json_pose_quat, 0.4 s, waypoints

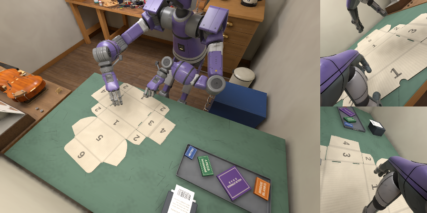R 608 -84 131, -4 -2 -100, 62 78 -4, 96, tips 15 -12 123, 21 106 124, 4 106 125, -13 107 122. L 447 20 43, 17 -3 -99, -98 13 -17, 33, tips 15 -14 109, 15 -80 110, 6 -44 74, -10 -41 66. Base. Camera 933 406 747, -50 -33 -80, -55 83 0
{"right": {"position": [0.608, -0.084, 0.131], "rotation": [0.014, -0.329, -0.944, 0.014], "gripper": 0.096, "thumb": [0.015, -0.012, 0.123], "index": [0.021, 0.106, 0.124], "middle": [0.004, 0.106, 0.125], "ring": [-0.013, 0.107, 0.122]}, "left": {"position": [0.447, 0.020, 0.043], "rotation": [0.056, -0.655, 0.751, -0.066], "gripper": 0.033, "thumb": [0.015, -0.014, 0.109], "index": [0.015, -0.080, 0.110], "middle": [0.006, -0.044, 0.074], "ring": [-0.010, -0.041, 0.066]}, "base": [0.000, 0.000, 0.000]}

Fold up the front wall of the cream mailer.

{"right": {"position": [0.605, -0.078, 0.132], "rotation": [0.007, -0.284, -0.958, 0.030]}, "left": {"position": [0.446, 0.020, 0.043], "thumb": [0.015, -0.013, 0.109], "middle": [0.006, -0.043, 0.075]}}
